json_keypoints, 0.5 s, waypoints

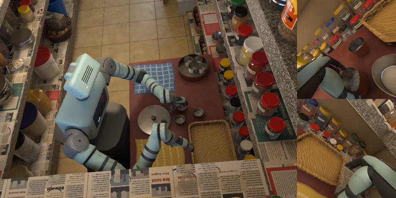R 550 -111 1041, 0 0 -100, 100 0 0, 81, tips 13 -10 103, 18 89 104, 3 90 105. L 496 227 842, 0 0 -100, -82 -58 0, 37, tips 13 -5 105, 13 -73 105, 5 -36 60. Base. Camera 616 -570 2270, -20 49 -85, 97 21 -11
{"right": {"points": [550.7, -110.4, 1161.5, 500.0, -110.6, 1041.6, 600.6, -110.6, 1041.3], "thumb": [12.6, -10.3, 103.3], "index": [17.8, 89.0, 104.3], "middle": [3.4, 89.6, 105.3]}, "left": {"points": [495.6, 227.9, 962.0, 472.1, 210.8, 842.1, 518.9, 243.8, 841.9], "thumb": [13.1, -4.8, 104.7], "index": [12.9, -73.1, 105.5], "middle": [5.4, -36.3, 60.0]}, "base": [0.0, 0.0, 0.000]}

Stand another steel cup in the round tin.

{"right": {"points": [550.7, -110.9, 1161.4, 500.0, -111.0, 1041.6, 600.6, -111.1, 1041.3]}, "left": {"points": [502.3, 253.6, 1034.1, 484.9, 241.1, 914.2, 519.6, 264.6, 914.1], "thumb": [13.8, -16.7, 104.7], "index": [13.6, -62.4, 105.4], "middle": [5.4, -36.3, 55.3]}, "base": [-0.2, 0.0, 0.000]}
